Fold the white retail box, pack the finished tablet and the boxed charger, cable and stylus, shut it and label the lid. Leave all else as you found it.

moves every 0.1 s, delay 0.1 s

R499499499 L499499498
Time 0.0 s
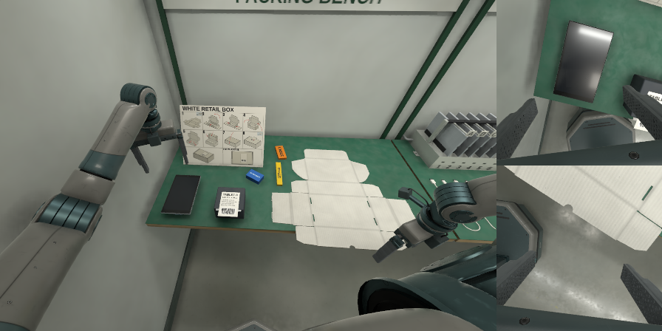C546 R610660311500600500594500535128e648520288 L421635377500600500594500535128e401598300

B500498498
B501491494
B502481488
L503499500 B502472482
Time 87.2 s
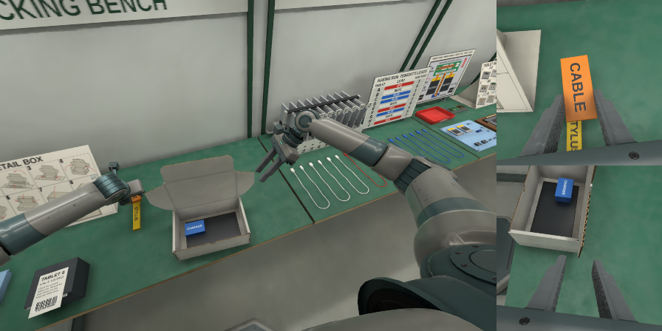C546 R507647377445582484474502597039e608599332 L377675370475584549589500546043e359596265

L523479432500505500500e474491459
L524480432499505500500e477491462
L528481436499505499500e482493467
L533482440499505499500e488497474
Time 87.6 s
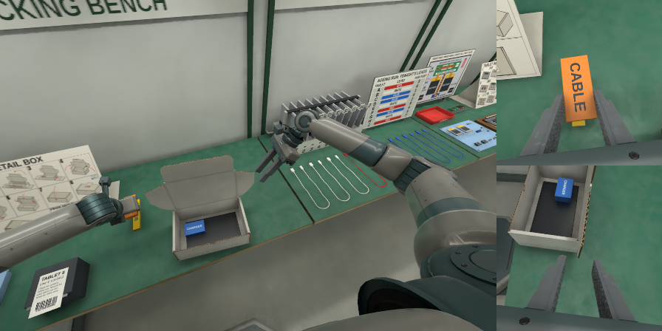C546 R507647377445582484474502597039e608599332 L386668346477584550591500541043e348593248

L541484448500505500500e494501485
L549486455500506500500
L558488463500506500500
L564490471499507500500
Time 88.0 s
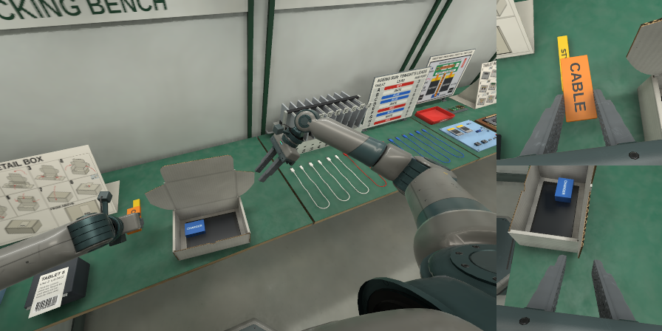C546 R507647377445582484474502597039e608599332 L401663331481583552594500535043e347594245

L568492481499506500500
L569494489499505500500e533523542
L570495499500504500500e540524549
L570497507500503500500e547523553
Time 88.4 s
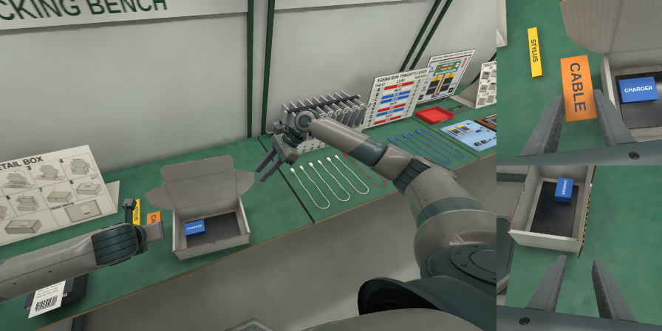C546 R507647377445582484474502597039e608599332 L422661327484584552596500529043e356601257

L570498514e553523554
L570499518e558521553
L570499520500501500500e561518550
L570499521e563516546
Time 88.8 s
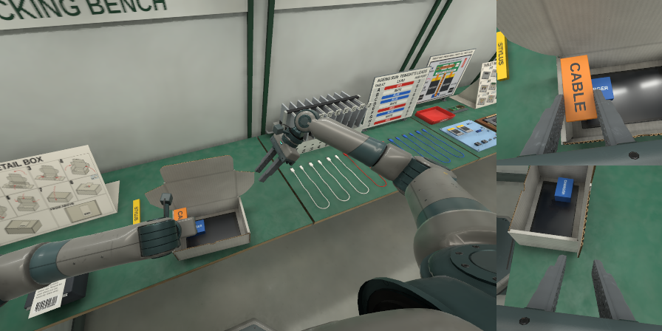C546 R507647377445582484474502597039e608599332 L442661332485584552596500528043e369607270

L570499521e564514542
L569500521501501499500e564511538
L565505519501502499500e560510530
L557512517e554510522
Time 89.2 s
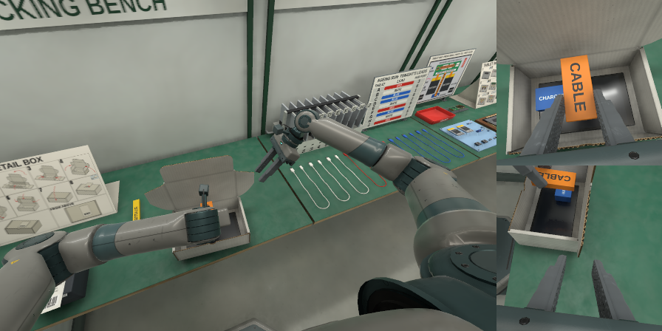C546 R506647377445582484474502597039e608599332 L467661340485584552596500527043e394613287

L543526513e542513510
L529539509e529517500
L515550504e517520491
L506554500e510521486
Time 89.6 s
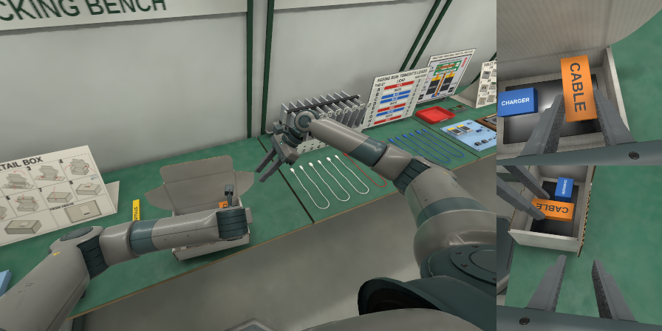C546 R506647377445582484474502597039e607599332 L478670344485584552596500526043e404616290

L501548499e505518486
L499539498
L498524498
hold
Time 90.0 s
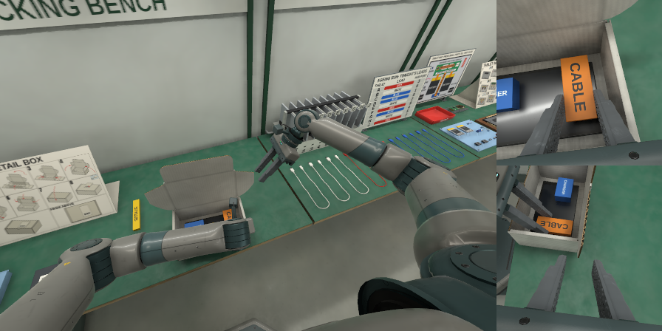C546 R506647377445582484474502597039e608599332 L479685344486584553597500526043e408622286

L499503499500500500500
hold
hold
hold
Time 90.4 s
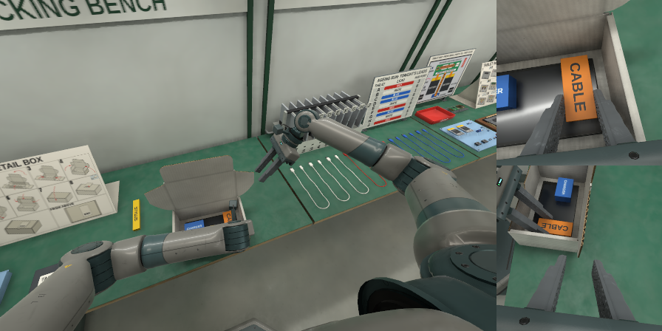C546 R506648377445582484474502597039e608599332 L479687344486584553597500526043e408623284

L499499498500500500514
L499499498500500500511
hold
L500499499
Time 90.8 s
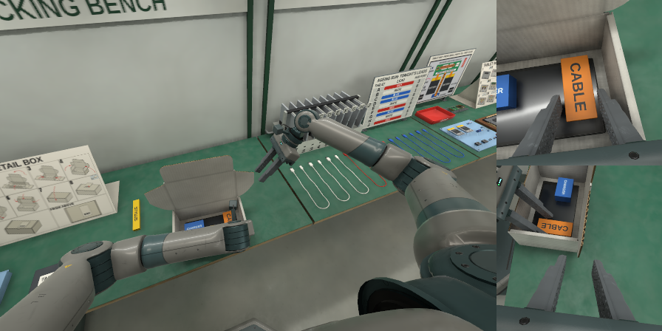C546 R506648377445582484474502597039e608599332 L479687344486584553597500526054e408623284

L500486499
L500464499e497487511
L496446499e492479515
L488441498499500500500e486475515
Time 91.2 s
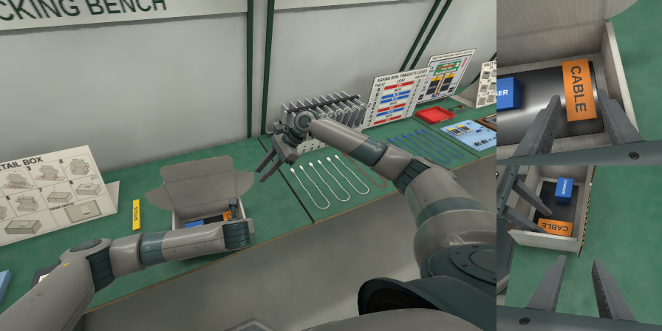C546 R506648377445582484474502597039e608599332 L479681344486584553597500526054e407622285

L474451495497499499503e474477507
L458466491496499499500e460480497
L444480489494499498500e448483486
L435489487493499498500e441483477
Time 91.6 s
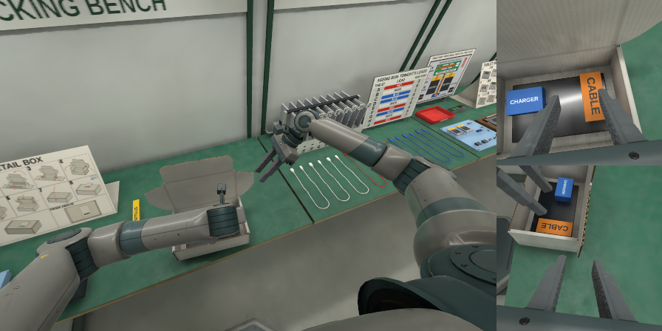C546 R506647377445582484474502597039e607599332 L468666342487586549596500526057e395614287

L430493487493498498500e439482471
L428494486493498498500e439480467
L429495486493498498500e441478465
L429495486493498498500e443476463
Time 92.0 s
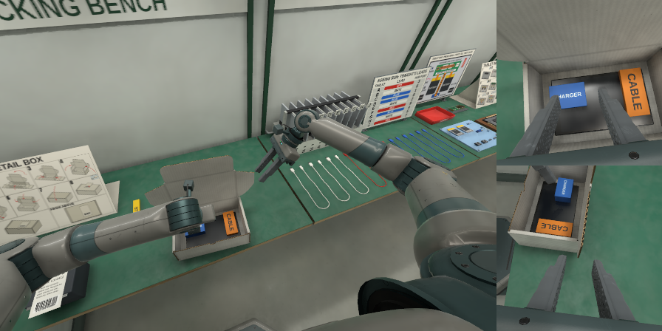C546 R506648377445582484474502597039e608599332 L446664338488590542596499528057e376608276

L429495486492498498500
L428494486492498498500
L429495488492498497500
L431497493492498497500
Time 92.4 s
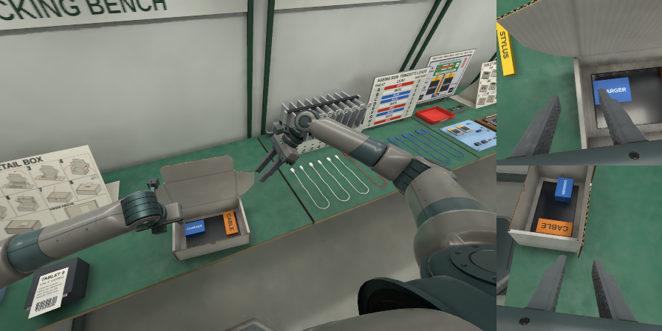C546 R507647377445582484474502597039e608599332 L423663334490593534595499530057e360600263

L435500500491498497500e470475472
L439502509491498497500e479477483
L443505519490498497500e489480497
L447508529489498497500
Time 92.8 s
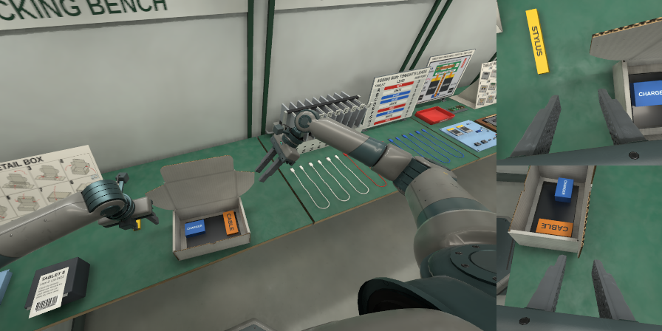C546 R507647377445582484474502597039e608599332 L403664335493597524595499532057e351592256

L451511537488498496500
L454513544488497496500
L457516546488497496500
L461520544489497497500
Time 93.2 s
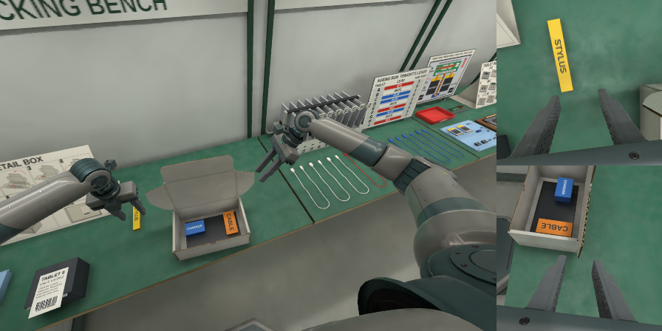C546 R507647377445582484474502597039e608599332 L387668348497599510594499535057e355590264

L469529537491498497500
L477540527493499499500
L486540516496499500500
L493528507
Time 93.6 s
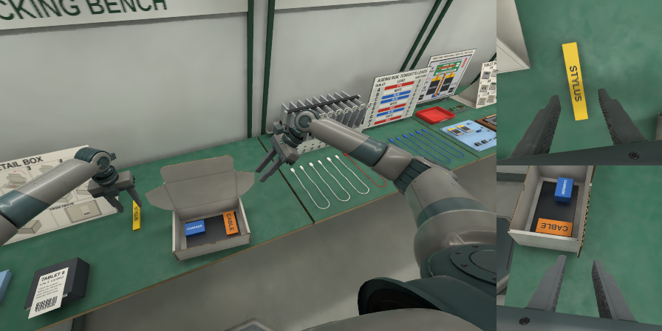C546 R507647376445582484474502597039e608599332 L379677358501600501593499536057e363591274

L497513502
hold
hold
hold
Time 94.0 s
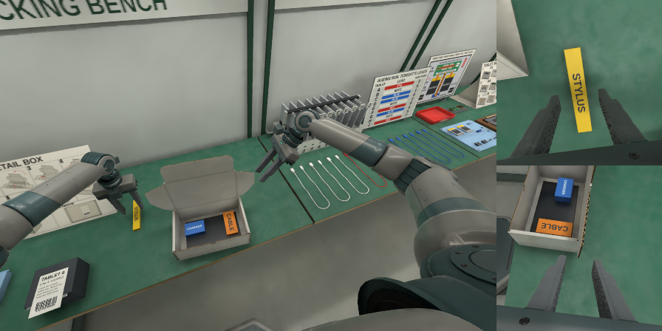C546 R507647376445582484474502597039e608599332 L378682359500600500593500537057e367594277

hold
hold
L500506498
L500513498
L500523498
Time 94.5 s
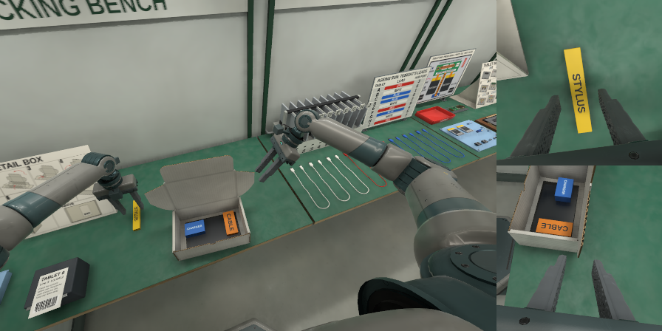C546 R507647376445582484474502597039e608599332 L378683359500600500593500537057e367595277

L500528499e513511506
L500523499
hold
hold
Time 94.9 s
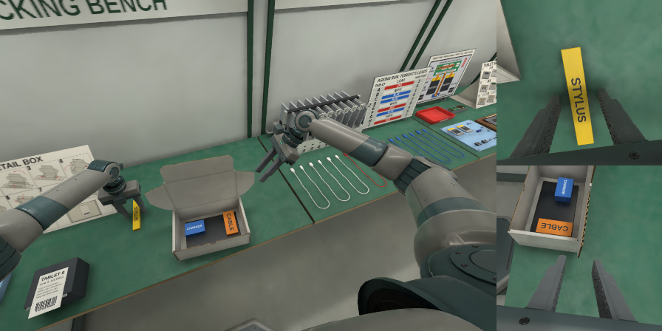C546 R507647376445582484474502597039e608599332 L378692359500600500593500537057e370598278

hold
hold
L500499498500500500460
L500499499500500500460
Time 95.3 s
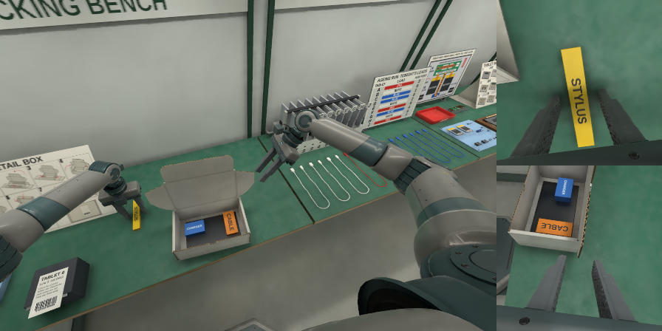C546 R507647376445582484474502597039e608599332 L378692359500600500593500537037e370598278

L500499499500500500471
hold
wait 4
L507481487500503500500
L514466474500507500500
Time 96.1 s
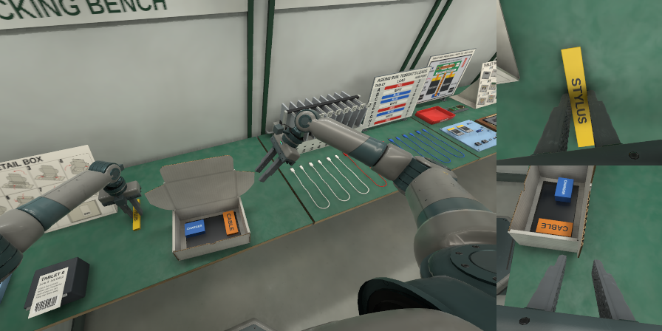C546 R507647376445582484474502597039e608599332 L378691359500600500593500536024e370598277

L525459455500512500500
L534465440500516499500
L544472434499520499500e470492464
L551475437499524499500e478491473
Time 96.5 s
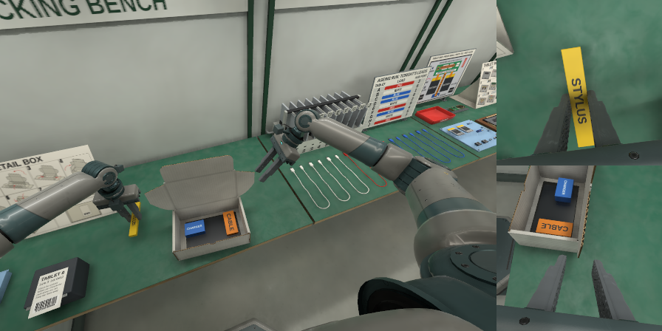C546 R507647376445582484474502597039e608599332 L388680344499600501598501522024e358594265

L559474448498528499500
L566472459498532499500
L574470472498536499500
L579469480499539499500
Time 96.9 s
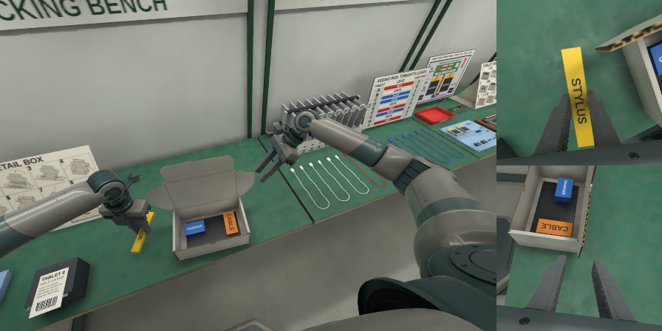C546 R507648377445582484474502597039e608599332 L405673331500600501600500494024e355592262

L581469486499541500500
L580472489499542500500e533492547
L575479492499543500500
L567488496500544500500
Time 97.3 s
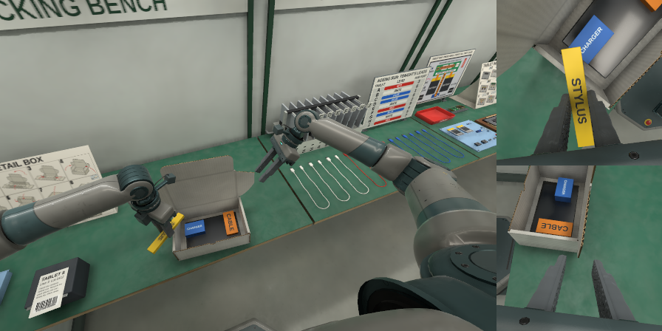C546 R507648377445582484474502597039e608599332 L431663327500600500587500451024e362591273

L557500502500545500500
L549511506500546499500
L539525508500542499500
L530538508500536499500
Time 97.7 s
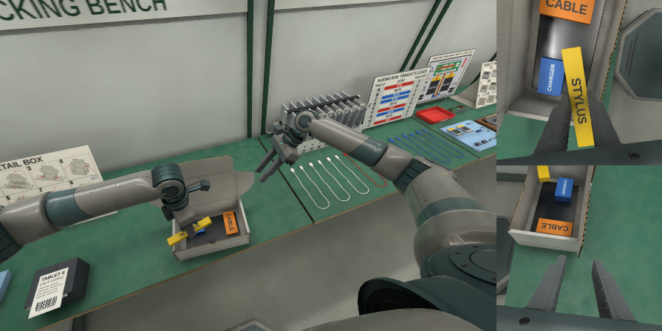C546 R507648377445582484474502597039e608599332 L449664328500600499552500415024e374590286

L520552505501524499500
L510560503501514500500
L504555500
L500543499e509520495
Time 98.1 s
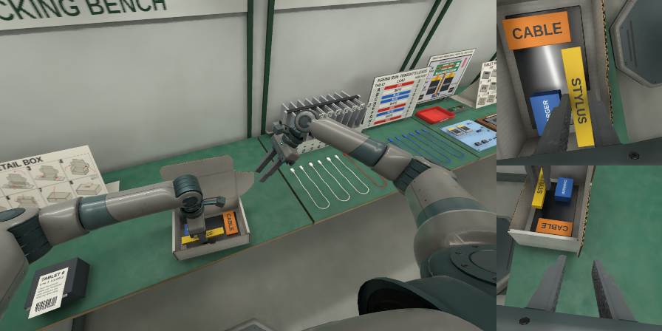C546 R506648376445582484474502597039e608599332 L456683330500600499526499404024e383599289

L499525498
L499512499
hold
hold
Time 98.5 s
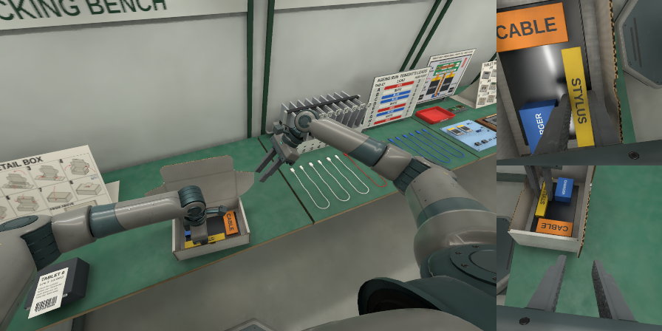C546 R506647376445582484474502597039e608599332 L456689330500600500526500403024e385601288

hold
L500499499500500500514
L500499499500500500510
hold
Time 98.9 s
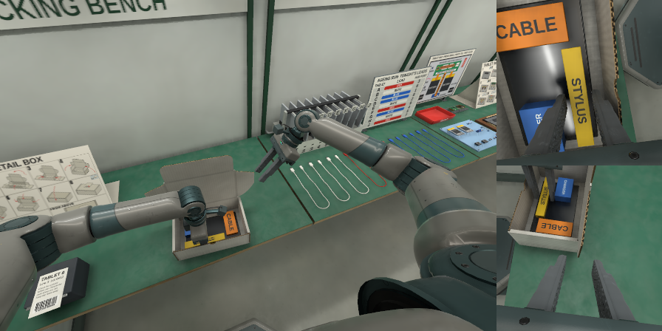C546 R507647377445582484474502597039e608599332 L456689330500600500526500403038e385601288

hold
L499495499
L499476499
L498454499
L494440499500500498500
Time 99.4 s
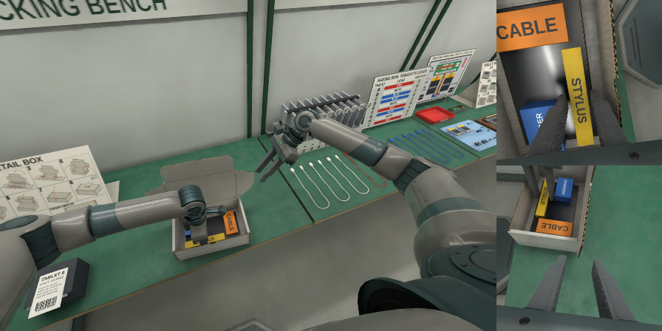C546 R506647377445582484474502597039e608599332 L456688330500600500526500403034e384601288

L487440500501500497506
L473451502501500494500
L459462504502500492500
L446473506502500489500
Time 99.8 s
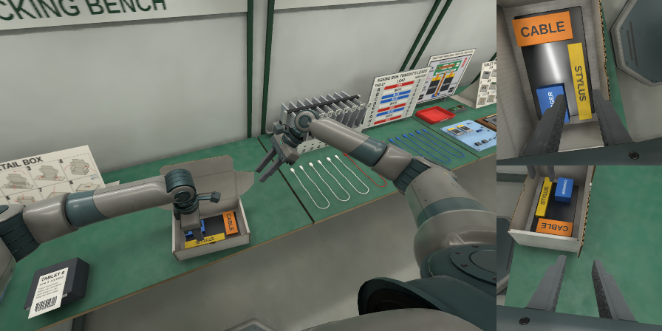C546 R506647376445582484474502597039e608599332 L453669330503600501526500403040e377591288

L439479508502500487500
L436483508503500486500e450485450
L434484508503499486500e455486449
L434484508503499486500e460487450
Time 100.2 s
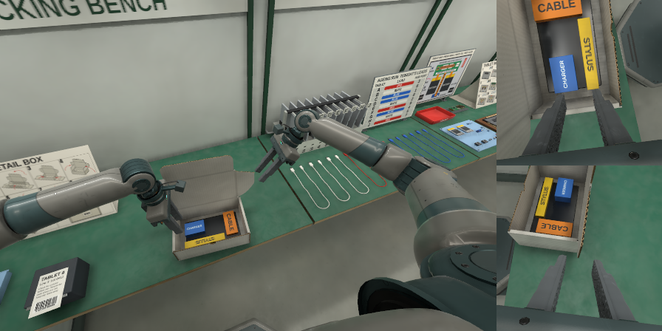C546 R507647377445582484474502597039e608599332 L432661333518598504526499403040e357585270

L434484509503499486500e467491453
L435484510504500486500e473492458
L438483512504500485500
L450480518504500483500
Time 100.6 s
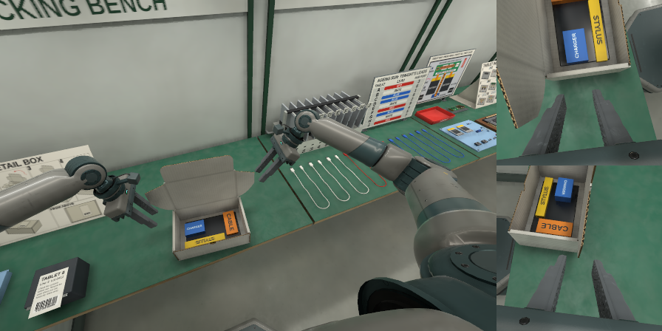C546 R507647377445582484474502597039e608599332 L411656336533594507526498404040e347581256

L466478525505499482500
L490478531505499482500
L507481531504500485500
L514487523503500490500
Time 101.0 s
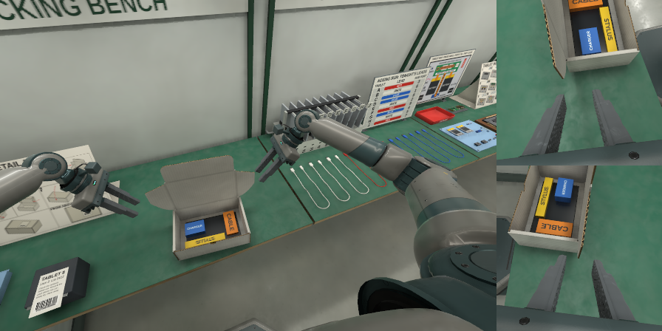C546 R507647377445582484474502597039e609599332 L401650344551585512527498404040e347583254

hold
hold
hold
hold
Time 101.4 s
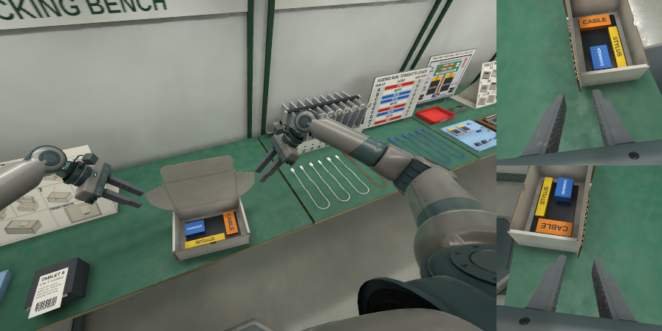C546 R507648376445582484474502597039e608599332 L404647348556582513526498404040e348584256

hold
R489505496499500500500 L513505502499500500500
R478510493498499500481 L525510505498500500480
R471513491 L532513507e514508520
